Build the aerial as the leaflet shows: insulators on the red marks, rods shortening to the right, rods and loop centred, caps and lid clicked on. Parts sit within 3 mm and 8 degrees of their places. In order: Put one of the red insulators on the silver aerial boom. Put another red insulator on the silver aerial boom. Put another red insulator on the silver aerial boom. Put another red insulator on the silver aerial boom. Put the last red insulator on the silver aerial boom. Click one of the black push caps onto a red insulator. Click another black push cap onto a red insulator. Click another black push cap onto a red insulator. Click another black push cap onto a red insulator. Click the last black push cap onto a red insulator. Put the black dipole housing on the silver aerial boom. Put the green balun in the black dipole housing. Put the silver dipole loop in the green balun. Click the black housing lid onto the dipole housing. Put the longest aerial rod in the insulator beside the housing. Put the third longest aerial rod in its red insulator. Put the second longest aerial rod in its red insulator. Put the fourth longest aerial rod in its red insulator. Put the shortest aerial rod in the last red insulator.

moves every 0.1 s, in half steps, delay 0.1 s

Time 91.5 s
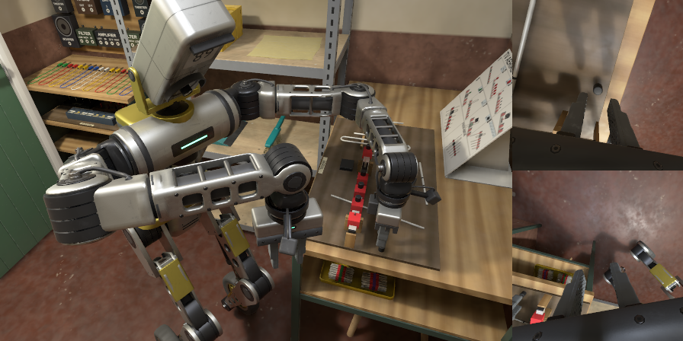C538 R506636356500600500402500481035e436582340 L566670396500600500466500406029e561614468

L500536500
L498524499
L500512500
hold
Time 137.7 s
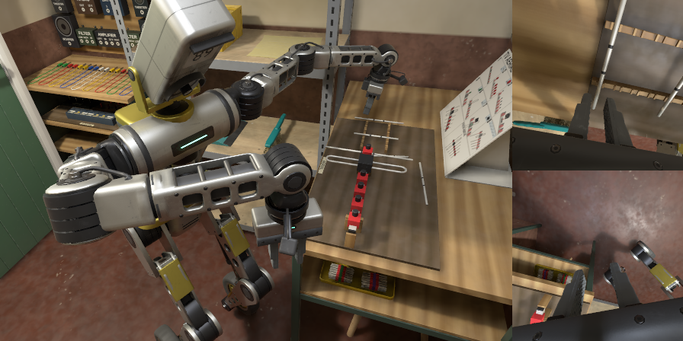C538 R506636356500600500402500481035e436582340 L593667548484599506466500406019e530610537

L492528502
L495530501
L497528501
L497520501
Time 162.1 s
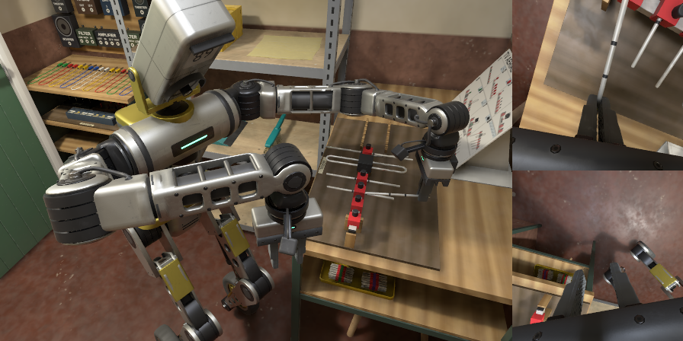C538 R506636356500600500402500481035e436582340 L591651409499600500518500598005e561615473

L502562480498524499500
L500550493500512500500
L499528497500504500500
hold
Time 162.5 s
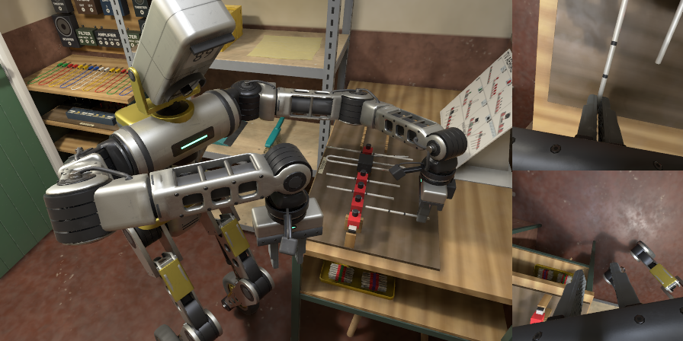C538 R506636356500600500402500481035e436582340 L591663406500600500533500594005e560619470

hold
hold
L496500502
L493500503
L491500504
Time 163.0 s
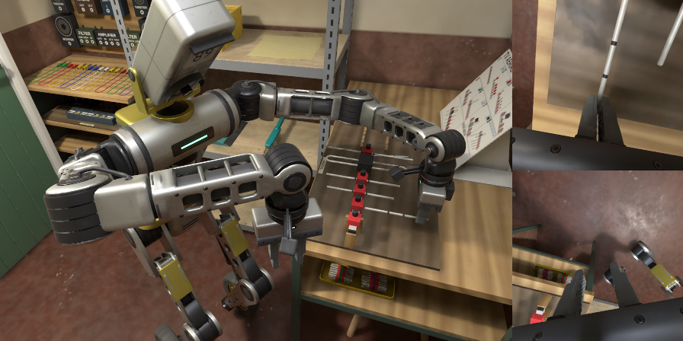C538 R506636356500600500402500481035e436582340 L591664406500600500533500594005e560620470

L488500504
L483500509
L478500510
L474500508
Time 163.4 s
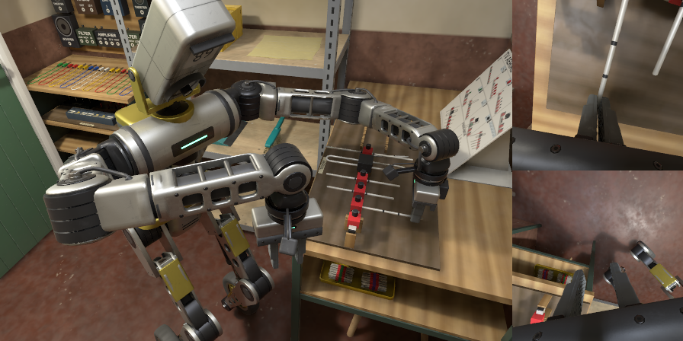C538 R506636356500600500402500481035e436582340 L588664407500600500533500594005e561620472

L474500508
L484500507
hold
L500500500
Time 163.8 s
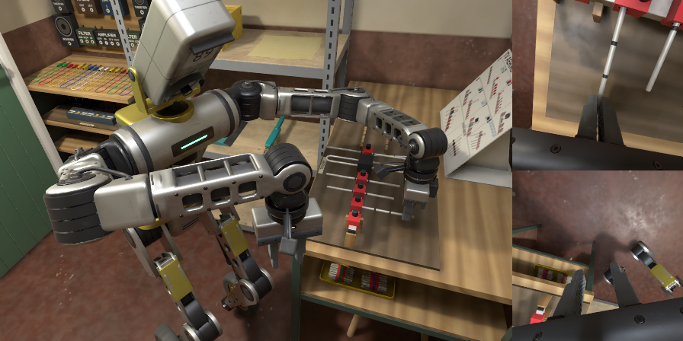C538 R506636356500600500402500481035e436582340 L583664408500600500533500594005e561621476

hold
L497500501
L484500507
L467500513
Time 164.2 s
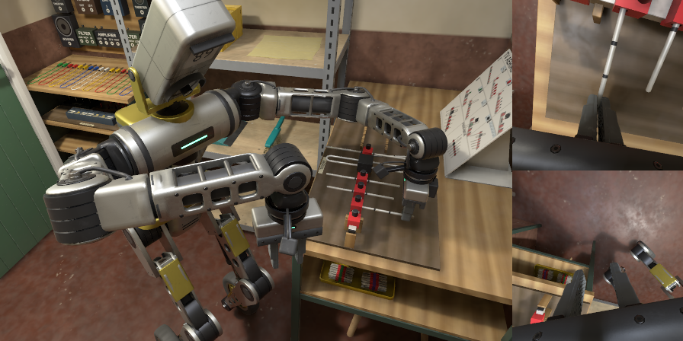C538 R506636356500600500402500481035e436582340 L583664409500600500533500594005e561621476

L445500521
L434500524
L446500519
L469500512
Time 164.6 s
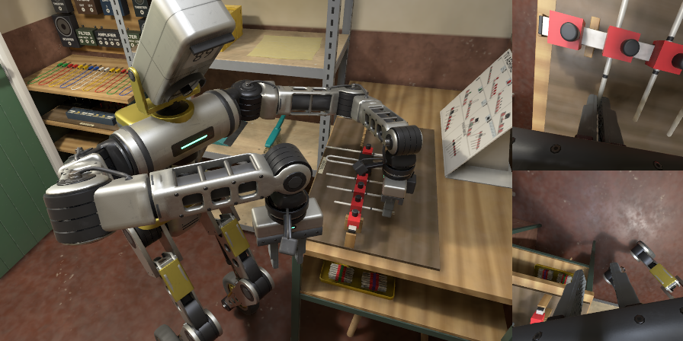C538 R506636356500600500402500481035e436582340 L571664413500600500533500594005e560621482

L488500504
hold
hold
hold
L500500500500500500514
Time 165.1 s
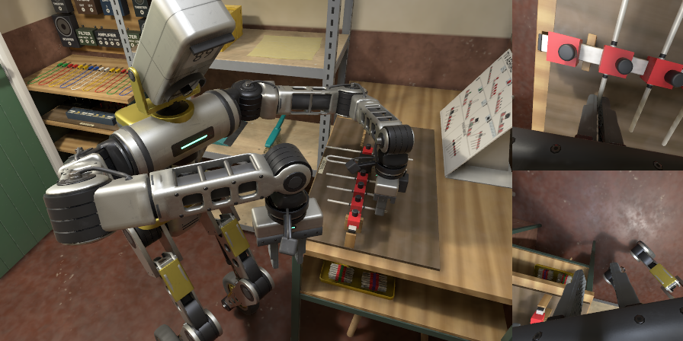C538 R506636356500600500402500481035e436582340 L569664414500600500533500594005e560622484

hold
hold
hold
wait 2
L500476500
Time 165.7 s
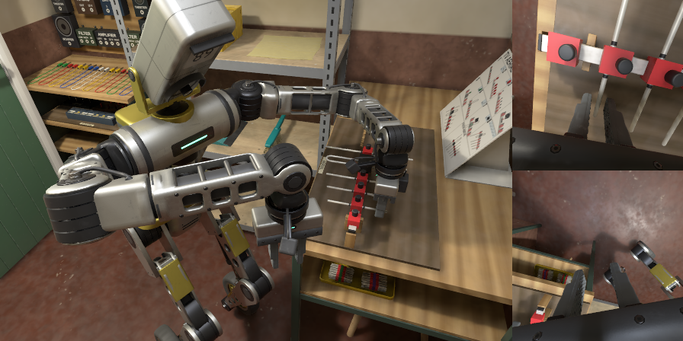C538 R506636356500600500402500481035e436582340 L569664414500600500533500594019e560622484

L501454503
L504452516
L513462540500498500500
L523474574500496500500
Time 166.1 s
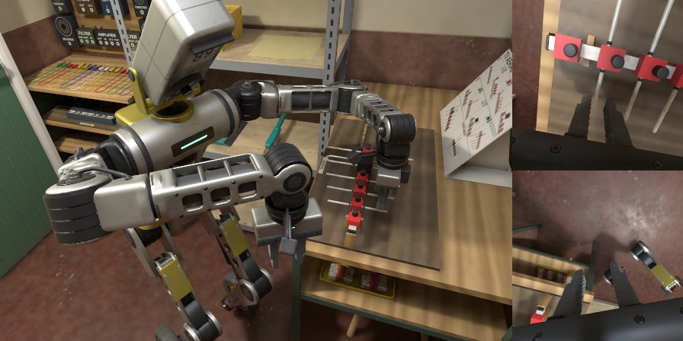C538 R506636356500600500402500481035e436582340 L569656416500600500533500594019e560618487

L530486602500494500500
L533500616500492500500
L536504618500490500500
L536506618502490501500
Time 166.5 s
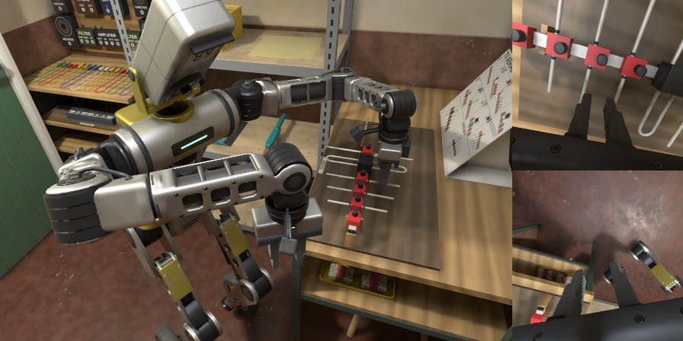C538 R506636356500600500402500481035e436582340 L575653435500600500529500596019e556617503

L534506618502490501500
L535508619500490500500
L536508618500490500500
L535510617500490500500
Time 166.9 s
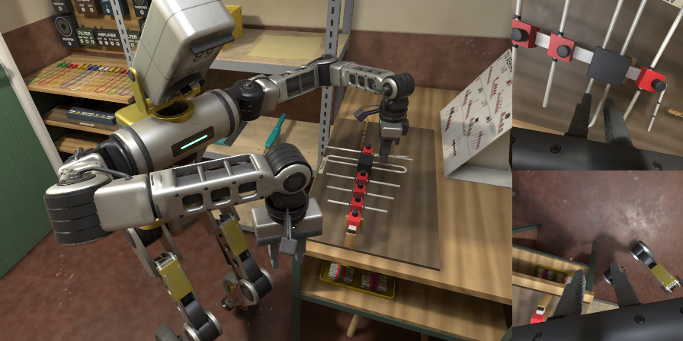C538 R506636356500600500402500481035e436582340 L582655461500600500522500598019e546613522

L532516613500492500500
L531530600501494498500e461488537
L526544581503494499500e470496526
L516548551e486498512
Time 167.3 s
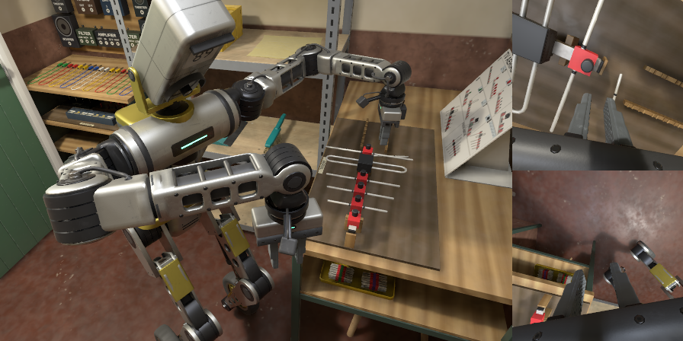C538 R506636356500600500402500481035e436582340 L589659485500600499516501599019e535609533

L508544526500498500500e491496506
L504528509e495500504
L501510503
hold
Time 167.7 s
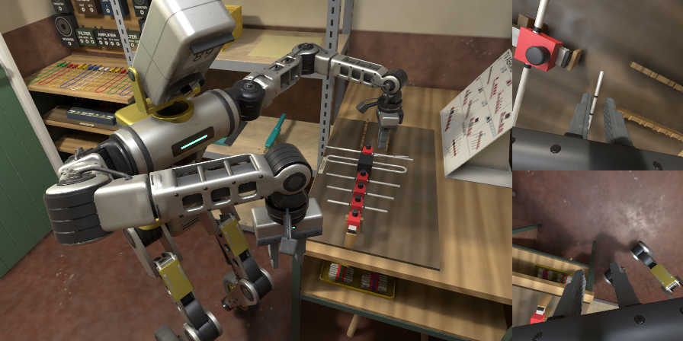C538 R506636356500600500402500481035e436582340 L592667493500600500514500599019e533609535

hold
hold
L498512499
L498526499
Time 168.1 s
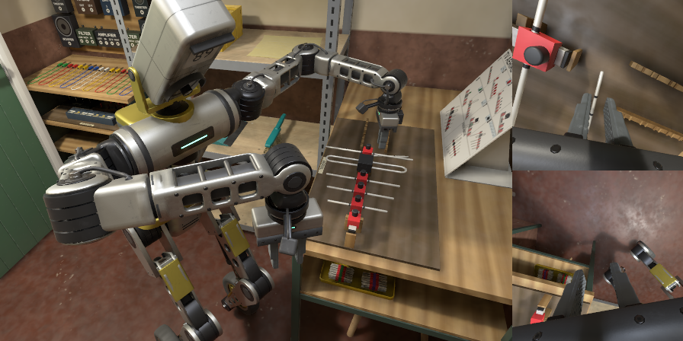C538 R506636356500600500402500481035e436582340 L592668493500600500514500599019e533609535

L499538502
L500544500
L500536500
L500524500
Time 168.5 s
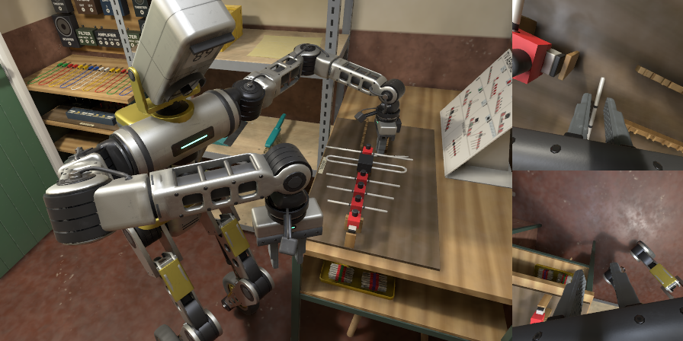C538 R506636356500600500402500481035e436582340 L591676493500600500514500599019e533609534

L500512500
hold
hold
L500498500500500500482
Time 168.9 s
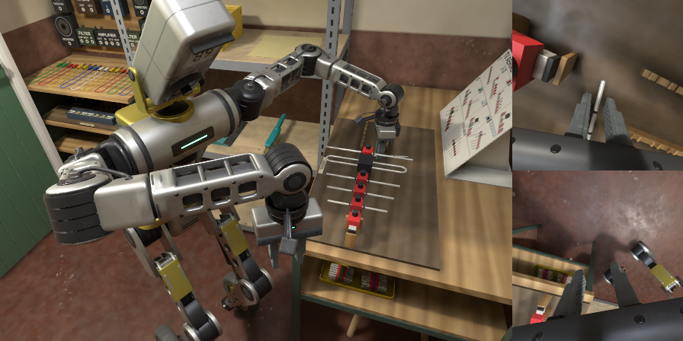C538 R506636356500600500402500481035e436582340 L591678493500600500514500599019e534609534

hold
L500500500
hold
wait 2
L500474500
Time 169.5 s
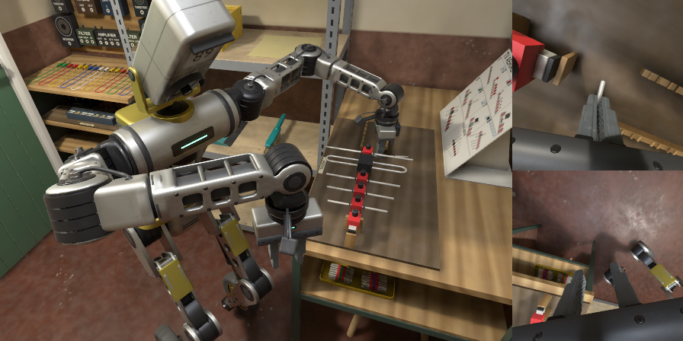C538 R506636356500600500402500481035e436582340 L591678493500600500514500599005e534609534

L498446496
L490422489500502500500
L484412481
L471418466500504500500
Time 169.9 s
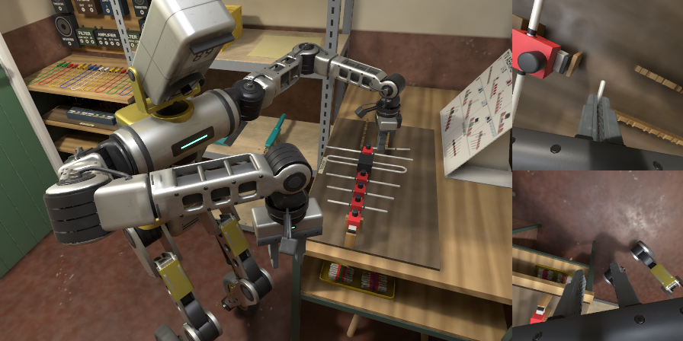C538 R506636356500600500402500481035e436582340 L590665491500600500514500599005e532608535

L456434453
L443452435501506503500
L434466423501506503500
L425478415500506500500
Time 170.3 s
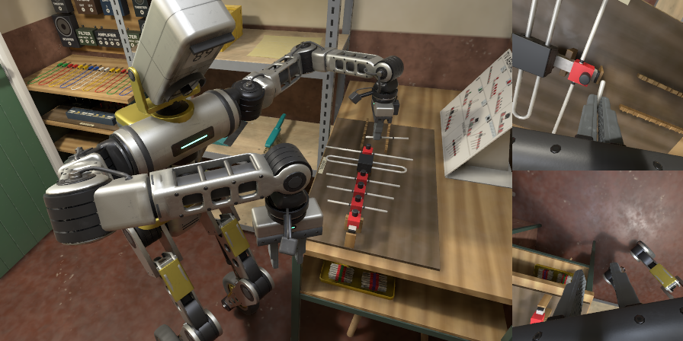C538 R506636356500600500402500481035e436582340 L582653482500600500517500599005e533608534

L419486409500506500500
L419490407499508502500
L419490407499508502500
L416488407499508502500
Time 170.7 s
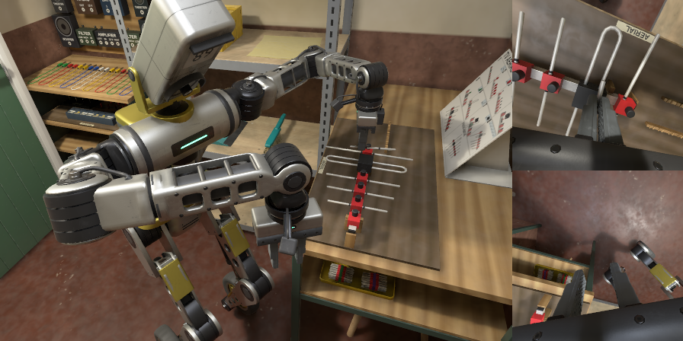C538 R506636356500600500402500481035e436582340 L565649462501600500522500598005e540610528

Re502500501 L417488406499506502500e560516417
L419488407499506502500
L419488407500508500500
L418494408499506502500e544500380
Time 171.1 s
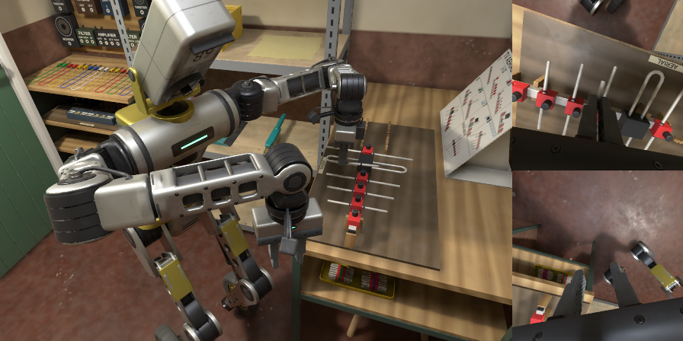C538 R506636356500600500402500481035e436582340 L547646442500600500527500596005e553614510

Re498500499 L423498411499506502500e530478388
L433512422e518476404
L443528435499504502500e508492416
L459550452e504514439
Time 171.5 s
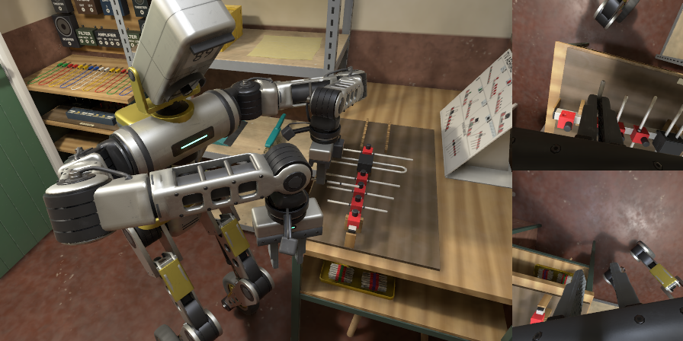C538 R506636356500600500402500481035e436582340 L529647421500600501532499595005e561611481

L471564466500502500500e503524464
L485564482
L494554494
L498532499497502501500
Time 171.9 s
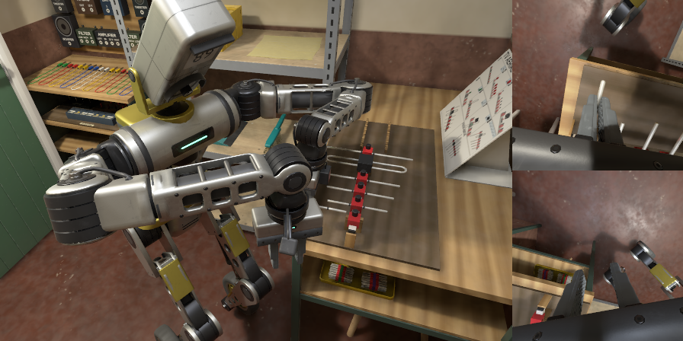C538 R506636356500600500402500481035e436582340 L524659415500600501533499594005e561615475

hold
L500500500500500500500
hold
hold
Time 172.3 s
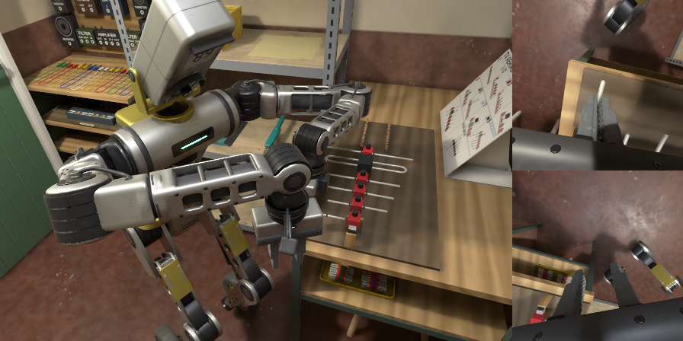C538 R506636356500600500402500481035e436582340 L523663415500600500534500594005e561617476

L503500499
L507502500
L511502497
L512500496
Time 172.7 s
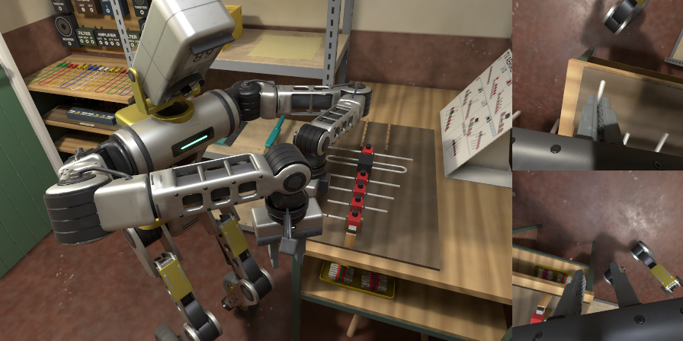C538 R506636356500600500402500481035e436582340 L524663415500600500534500594005e561617476

L518500494
L523500493
L527500490
L525500489
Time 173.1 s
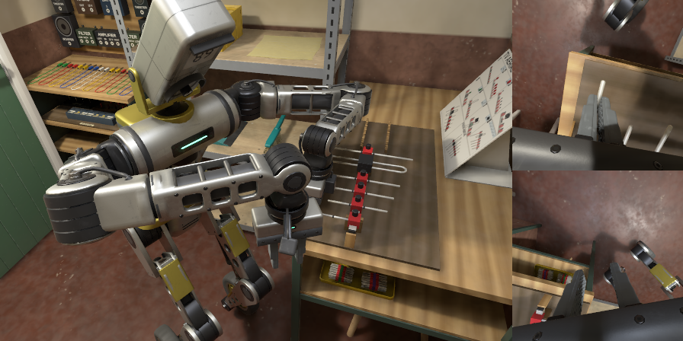C538 R506636356500600500402500481035e436582340 L529663413500600500534500594005e561617477

L516500493498500499500
hold
hold
hold
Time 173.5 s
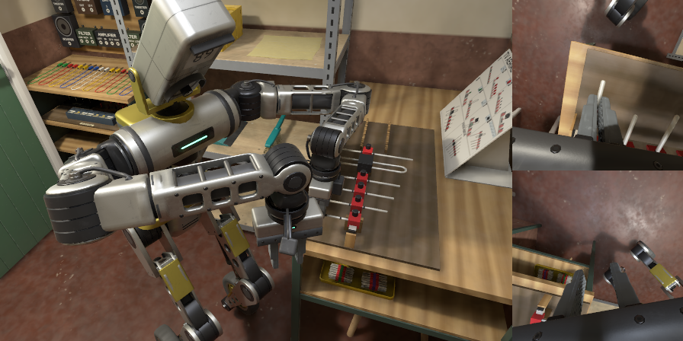C538 R506636356500600500402500481035e436582340 L531663412500600500534500594005e561617478

L518500494
L533500487
L544500485
L545500483
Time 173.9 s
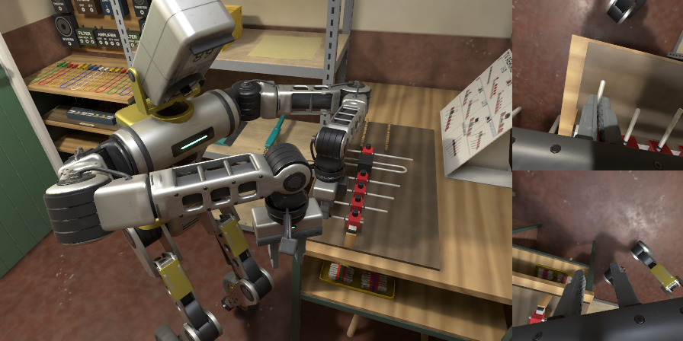C538 R506636356500600500402500481035e436582340 L536663411500600500534500594005e561617478

L536500487
L524500491
L512500496
hold
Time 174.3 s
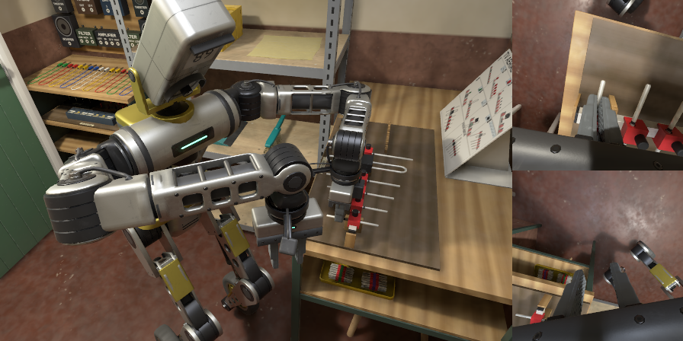C538 R506636356500600500402500481035e436582340 L543663408500600500534500594005e561617478

hold
L500500500500500500514
hold
hold
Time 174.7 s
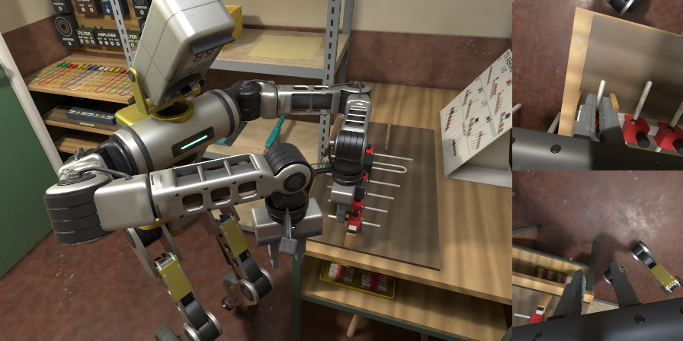C538 R506636356500600500402500481035e436582340 L543663408500600500534500594019e561618478

hold
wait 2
L501478498
L500454496500500500540
L499426486500500500540
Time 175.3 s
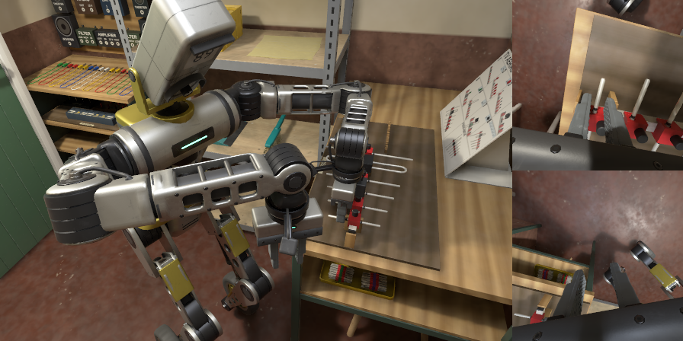C538 R506636356500600500402500481035e436582340 L543660408500600499534501594022e561617477

L500408477502500501534e498444468
L501406471e495426466
L501418471e491432472
L500450477e492454479
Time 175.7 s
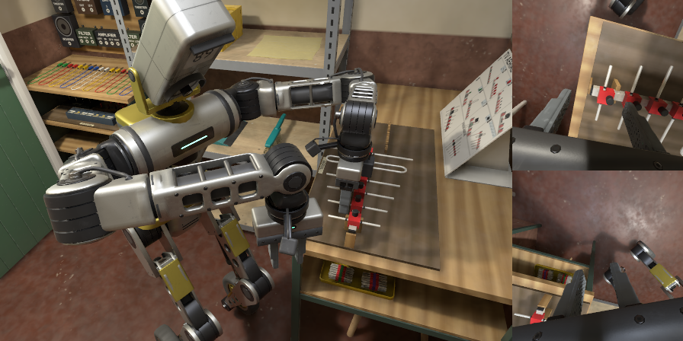C538 R506636356500600500402500481035e436582340 L544641403500600500534500594071e560606471

L500478484e494474487
hold
hold
hold
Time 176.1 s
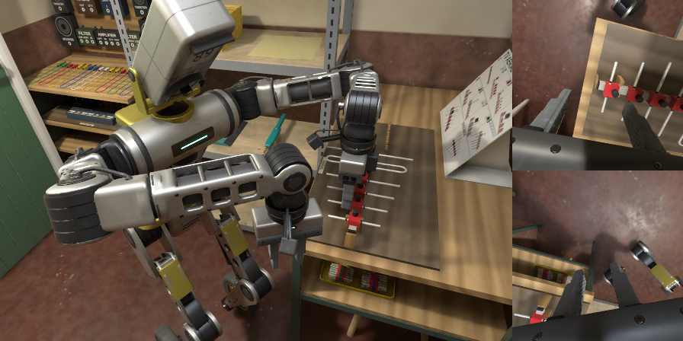C538 R506636356500600500402500481035e436582340 L544636400500600500534500594071e559599468

hold
hold
hold
hold
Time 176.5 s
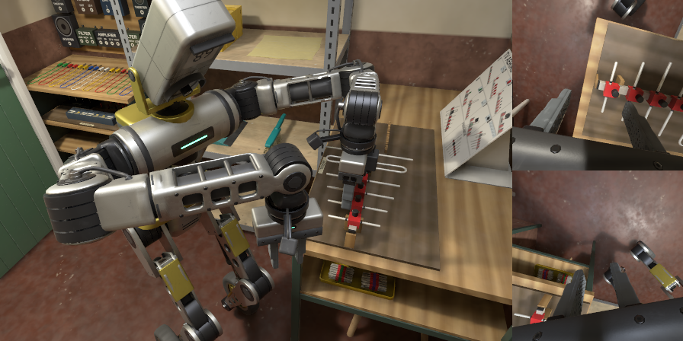C538 R506636356500600500402500481035e436582340 L544636400500600500534500594071e559599468

hold
hold
hold
hold
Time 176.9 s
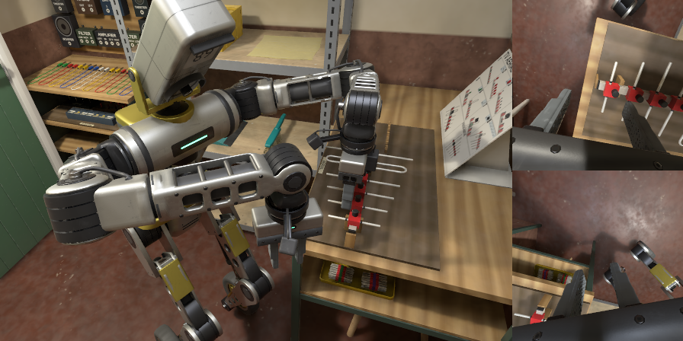C538 R506636356500600500402500481035e436582340 L544636400500600500534500594071e559599468

done
